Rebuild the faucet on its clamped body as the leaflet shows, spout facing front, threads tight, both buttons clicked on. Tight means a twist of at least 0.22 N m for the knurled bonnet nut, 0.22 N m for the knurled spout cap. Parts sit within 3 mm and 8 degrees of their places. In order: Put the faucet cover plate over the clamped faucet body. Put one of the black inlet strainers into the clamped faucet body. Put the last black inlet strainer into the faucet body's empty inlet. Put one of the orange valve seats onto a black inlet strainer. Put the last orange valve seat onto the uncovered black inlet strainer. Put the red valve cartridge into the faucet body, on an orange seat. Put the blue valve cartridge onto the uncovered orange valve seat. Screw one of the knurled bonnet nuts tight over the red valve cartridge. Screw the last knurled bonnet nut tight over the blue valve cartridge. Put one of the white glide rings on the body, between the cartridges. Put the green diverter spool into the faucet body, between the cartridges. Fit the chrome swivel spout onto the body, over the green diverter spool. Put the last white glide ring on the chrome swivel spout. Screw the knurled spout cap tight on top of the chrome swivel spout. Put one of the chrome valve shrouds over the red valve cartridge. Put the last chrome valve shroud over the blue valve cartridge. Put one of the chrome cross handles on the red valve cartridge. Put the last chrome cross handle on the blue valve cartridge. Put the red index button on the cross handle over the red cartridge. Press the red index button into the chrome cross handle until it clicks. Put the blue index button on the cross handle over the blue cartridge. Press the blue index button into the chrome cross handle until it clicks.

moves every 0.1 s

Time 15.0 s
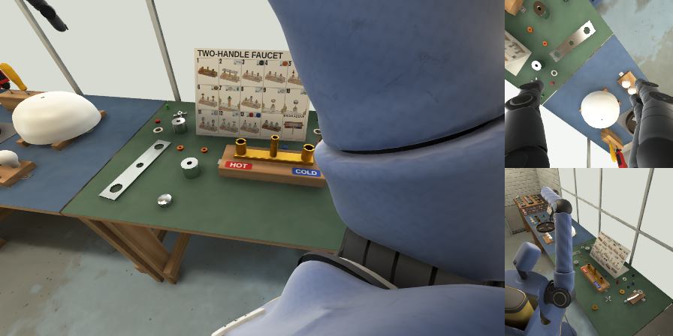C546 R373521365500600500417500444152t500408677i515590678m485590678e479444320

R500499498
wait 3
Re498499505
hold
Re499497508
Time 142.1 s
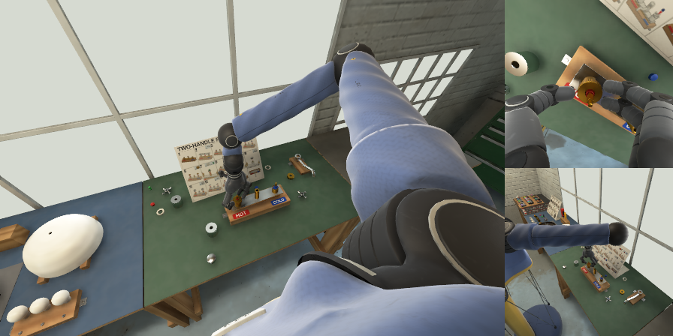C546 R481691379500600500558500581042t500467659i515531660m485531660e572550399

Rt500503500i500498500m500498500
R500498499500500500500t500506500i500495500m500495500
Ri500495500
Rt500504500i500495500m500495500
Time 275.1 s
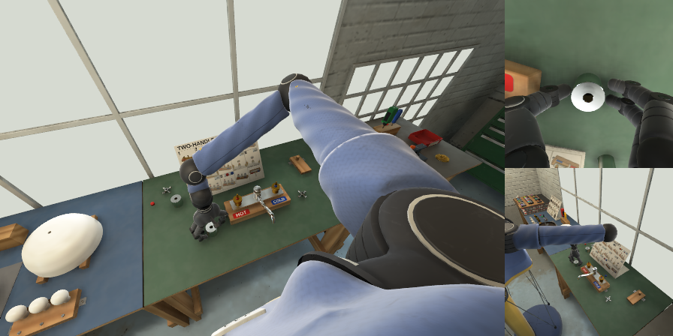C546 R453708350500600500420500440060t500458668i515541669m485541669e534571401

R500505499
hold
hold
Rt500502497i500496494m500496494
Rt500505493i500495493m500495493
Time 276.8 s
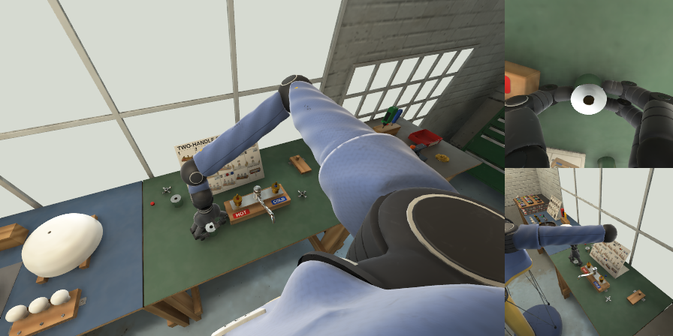C546 R453708351500600500420500440042t500465659i515530660m485530660e535572401

R504479503500493500500
R510469510500483500500
R516463518500473499500e528467504
R521460523499465499500e535462503
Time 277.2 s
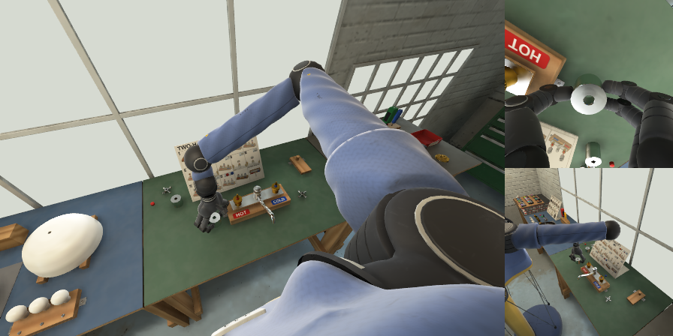C546 R458695357500600500443500418042t500465659i515530660m485530660e542562402

R524461526499461499500e539464500
R525463526499460500500e539468497
R523464527499461500500e540469496
R521468524499464500500
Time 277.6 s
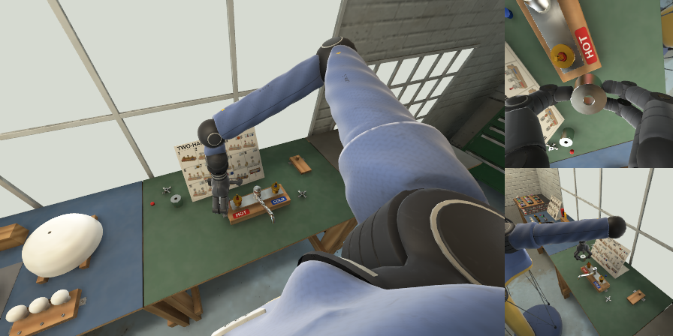C546 R469680369500600498499498400042t500465659i515530660m485530660e559548401

R519473521500468500500
R515481516500474499500
R511487511500481499500
R506496507500488500500
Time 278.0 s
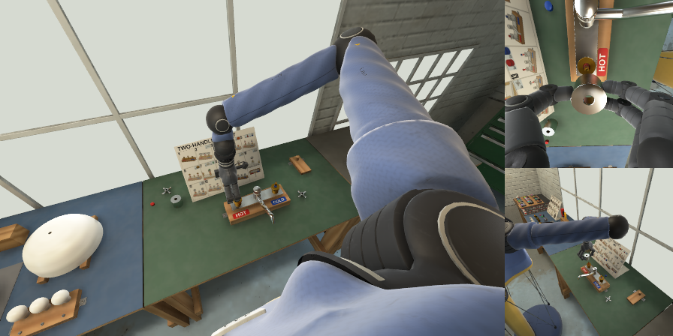C546 R475673376501600497534497406042t500465659i515530660m485530660e569541399

R503502503500494500500
R501503500
hold
hold
hold
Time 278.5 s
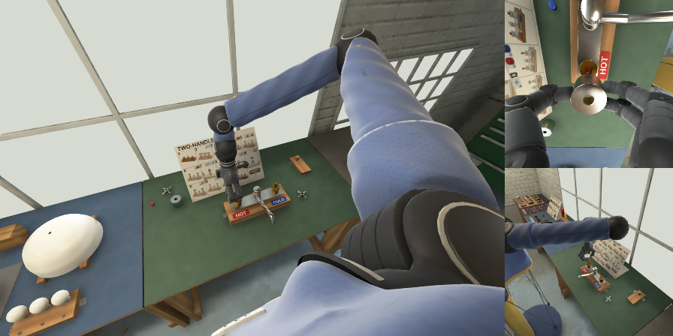C546 R476674377501600497537497407042t500465659i515530660m485530660e570542399

hold
hold
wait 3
R507500501e509498498
R513501504e514500496
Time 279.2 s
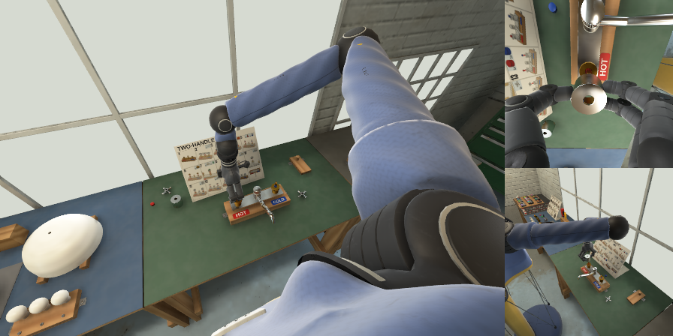C546 R478674378501600497537497407042t500465659i515530660m485530660e572541398

R514501504
R511501502
R505503500
R500507499
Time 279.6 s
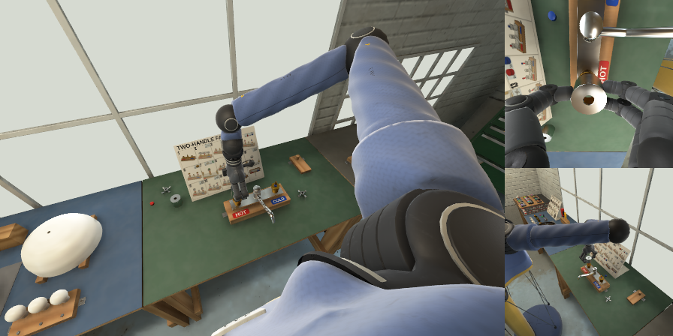C546 R481675379501600497537497407042t500465659i515530660m485530660e576541397

R498511499
R499515499
R500514498
R501511498
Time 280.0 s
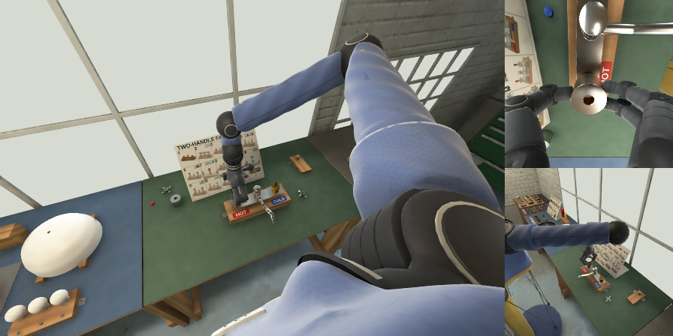C546 R481681379501600497537497407042t500465659i515530660m485530660e575545398

R501507498
R500505498
R499506499
R499509499e497503501
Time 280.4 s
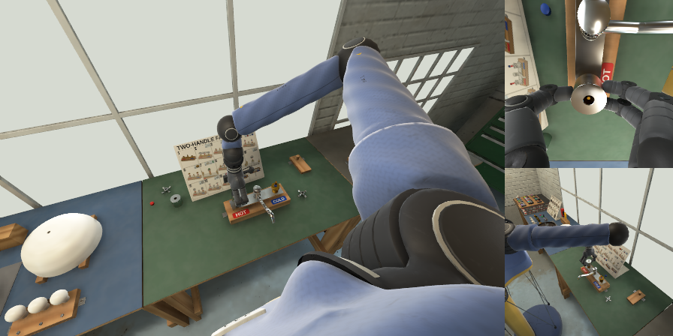C546 R481685379501600497537497407042t500465659i515530660m485530660e574547398

R499513499e496507501
R500515498e497509501
R501513498e501511500
R499507499e502507500
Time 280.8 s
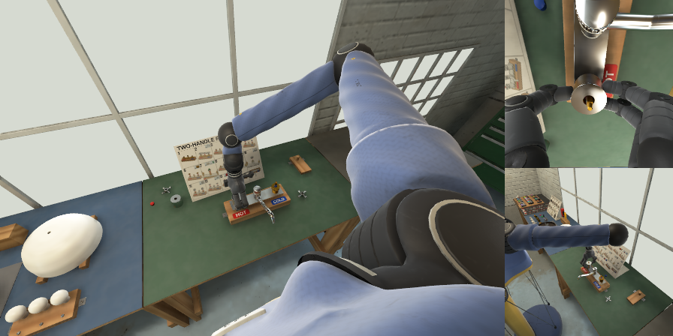C546 R481692379501600497537497407042t500465659i515530660m485530660e572549399

R500504499
hold
R499499498
R499499497
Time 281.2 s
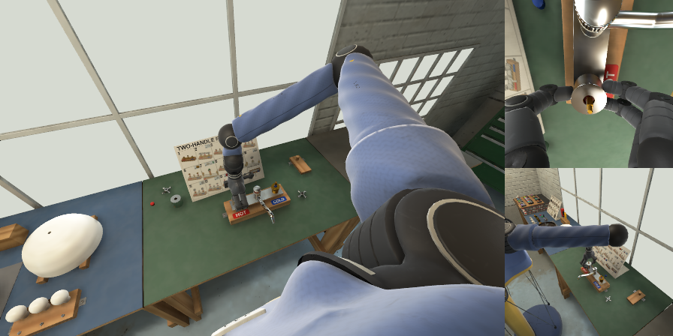C546 R481693379501600497537497407042t500465659i515530660m485530660e572551399

R500499497
R502499498
R501499500
hold
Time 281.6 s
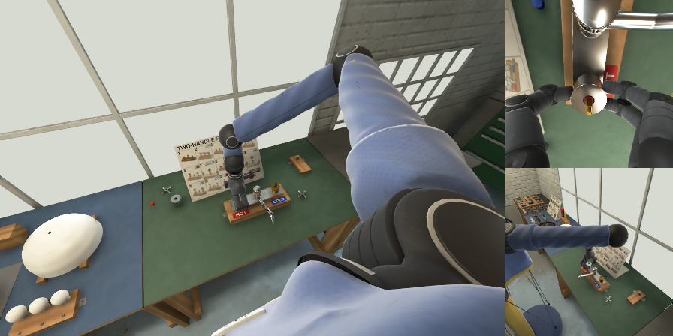C546 R481693379501600497537497407042t500465659i515530660m485530660e572552399

hold
R499499500
R499499499
R500500498
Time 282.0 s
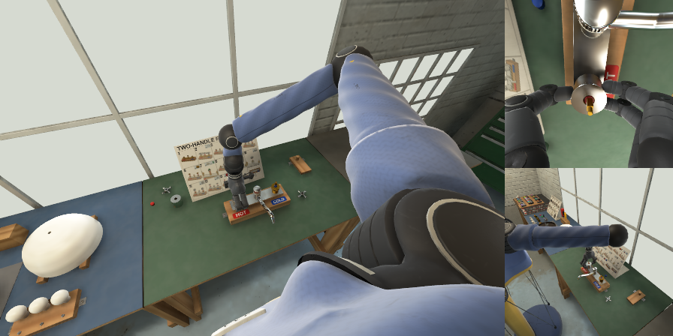C546 R481694379501600497537497407042t500465659i515530660m485530660e572552399

hold
hold
hold
Rt500506497i500496499m500496499
Rt500503499i500498500m500498500
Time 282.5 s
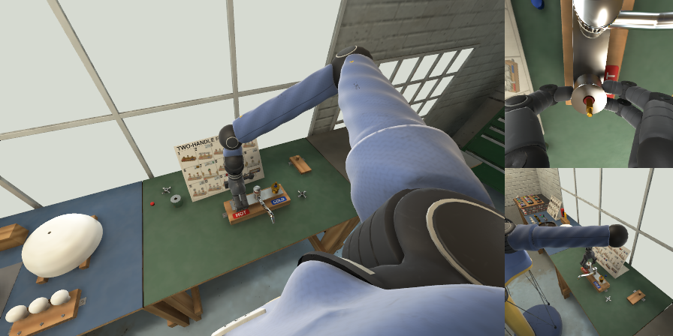C546 R481694379501600497537497407042t500465659i515530660m485530660e572552399

Rt500500501i500501500m500501500
Rt500498504i500502500m500502500
Rt500497505i500503500m500503500
Rt500494508i500504501m500504501
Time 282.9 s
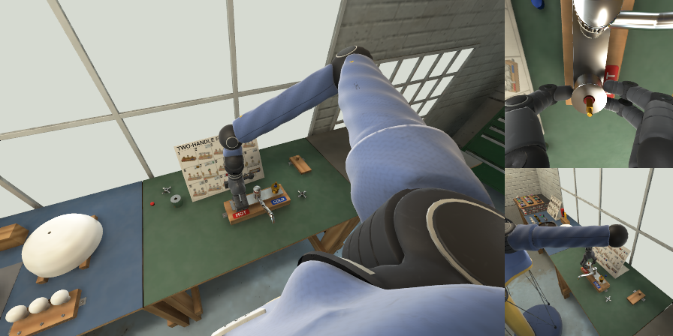C546 R481694379501600497537497407047t500463662i515532660m485532660e572552399

Rt500494509i500508509m500508509
Rt500498503
Rt500498500
Rt500497500
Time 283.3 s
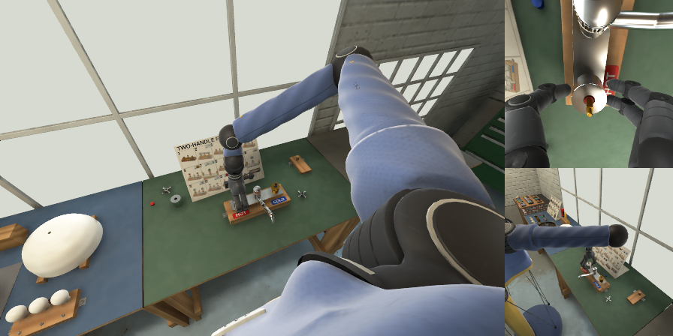C546 R481694379501600497537497407060t500458669i515540669m485540669e572552399

hold
Rt500501499
Rt500503498
hold
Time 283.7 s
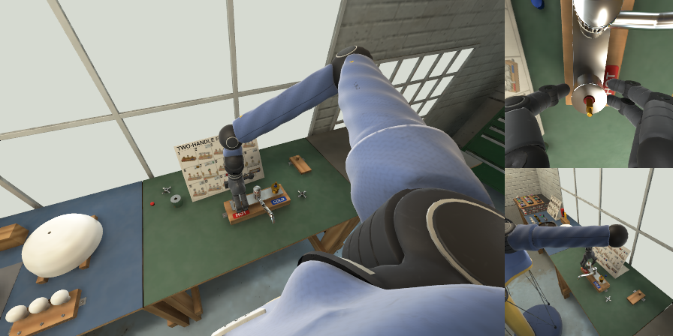C546 R481694379501600497537497407061t500457669i515540669m485540669e572552399

hold
R499489498
R497477498
R490466496
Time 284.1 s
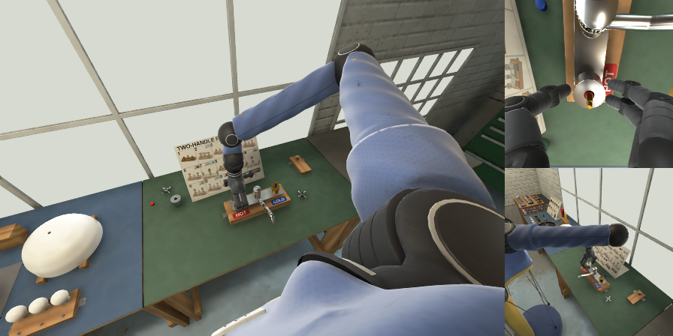C546 R481689379501600497537497407060t500458668i515540669m485540669e573550399

R481461493e487479501
R466466489e469480504
R452477487e454488506
R444490487e445497506
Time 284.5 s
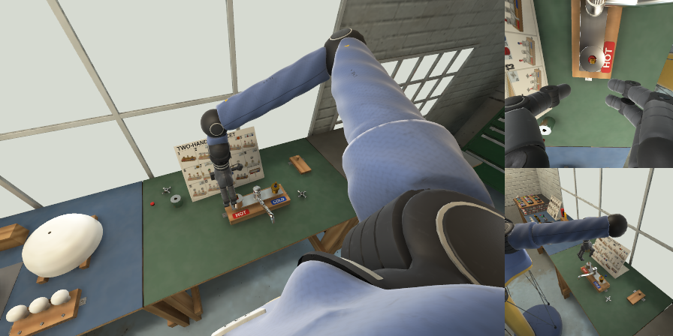C546 R467676375501600497537497407060t500458668i515540669m485540669e559542401

R441499490e442502504
R442504496
R442506502
R442508508501500501500
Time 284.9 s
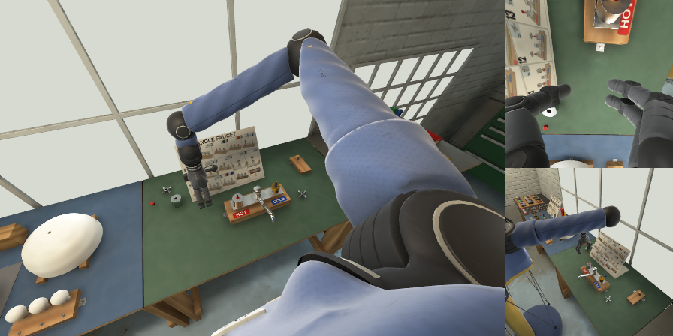C546 R441677374501600497537496407060t500458668i515540669m485540669e534543401

R444510513502500501500e450509495
R445511517e451508493
R446512519502500501500
R449515519502500502500
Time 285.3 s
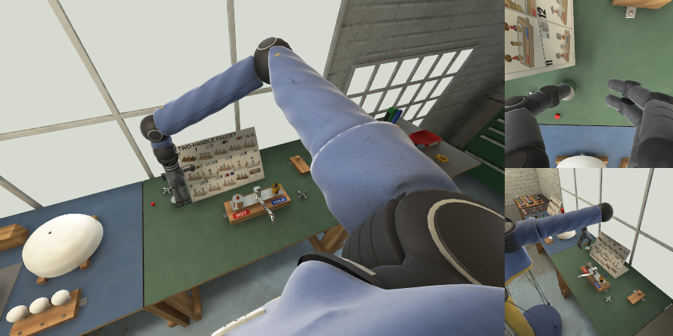C546 R417683381501600498537497407060t500458668i515540669m485540669e512548398

R455518517
R467520514502500501500
R478521509
R489517504
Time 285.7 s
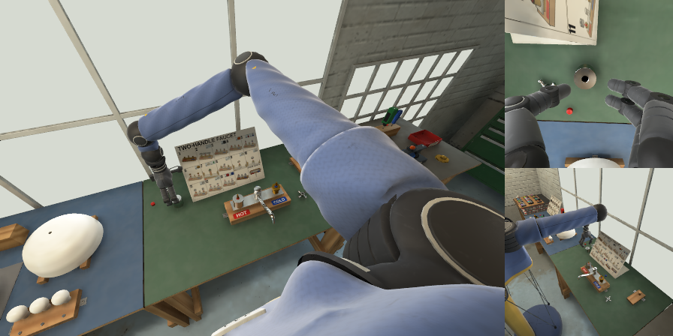C546 R402692387501600499537499407060t500458668i515540669m485540669e498555394

R497513501
hold
R501501498
R500499498
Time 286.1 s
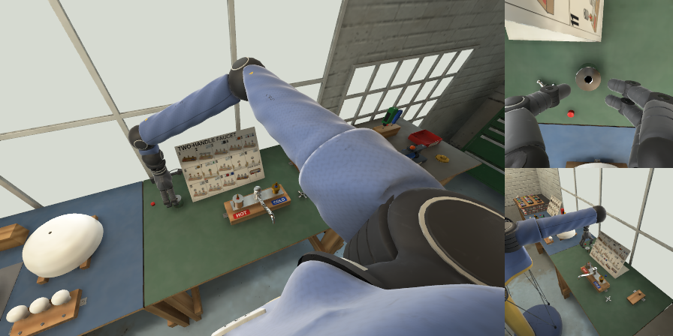C546 R401696388500600500537500407060t500458668i515540669m485540669e496558393

hold
hold
hold
R505503502
R509509504
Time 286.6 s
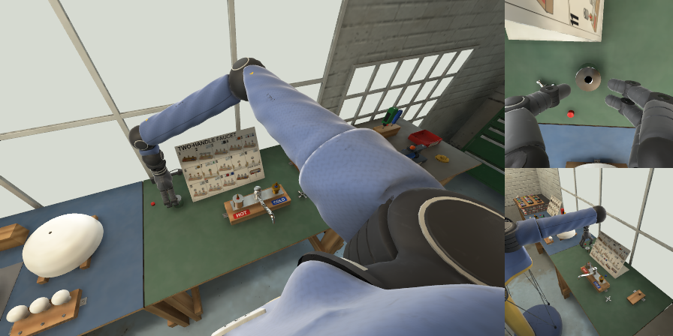C546 R401697388500600500537500407060t500458668i515540669m485540669e497558394

R507513503
R503516501e498510499
R501519499e496512497
R499519499e496515497
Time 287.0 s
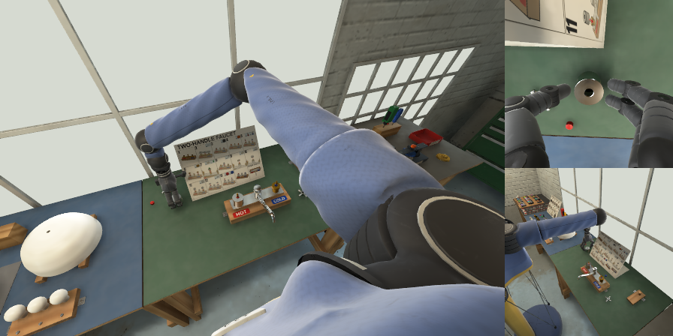C546 R403703389500600500537499407060t500458668i515540669m485540669e497561394

R499514499e496510497
R501512497e498510498
R500503499
R500501499
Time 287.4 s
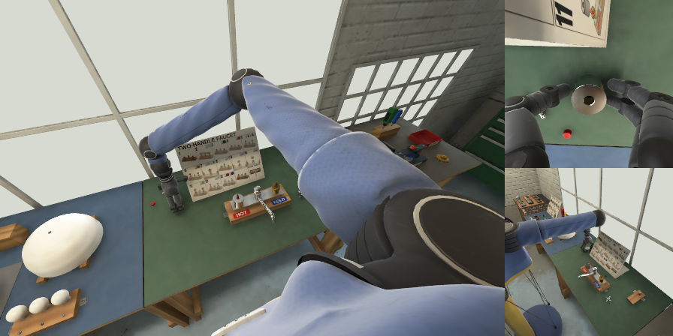C546 R403709389500600500537500407060t500458668i515540669m485540669e496565393

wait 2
Rt500502498i500496494m500496494
Rt500504493i500495492m500495492
Ri500496493m500496493
Rt500503495i500496496m500496496
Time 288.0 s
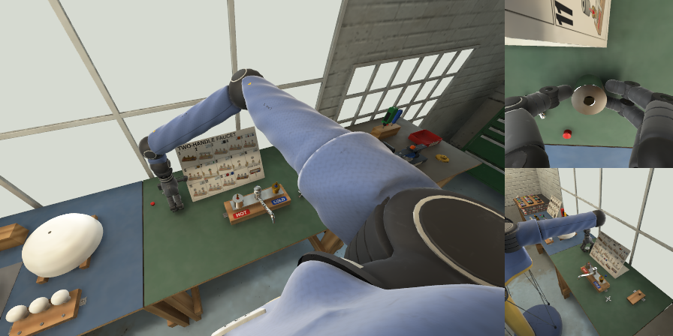C546 R403709389500600500537500407051t500462662i515535662m485535662e496565393

Ri500496498m500496498
Rt500502498i500496499m500496499
Rt500502499i500495500m500495500
Rt500502500i500495500m500495500
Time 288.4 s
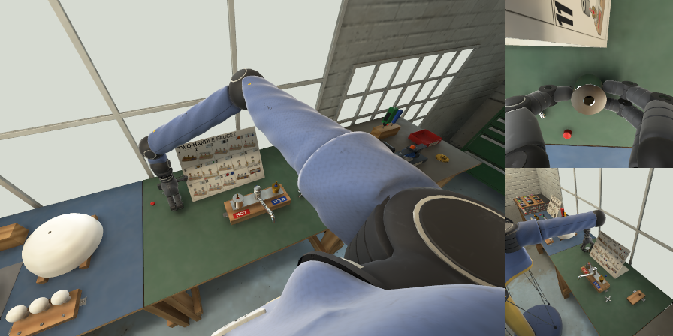C546 R403709389500600500537500407045t500464659i515531660m485531660e496565393

Rt500500501i500499500m500499500
Rt500503500i500499499m500499499
Rt500506498i500498498m500498498
Rt500507498i500496498m500496498
R500497498
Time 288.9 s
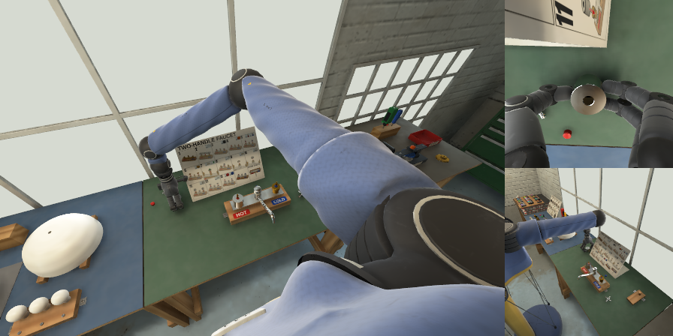C546 R403709389500600500537500407043t500465660i515530660m485530660e496565393

R500488498t500506497m500495499
R501477499
R504463498
R509453496
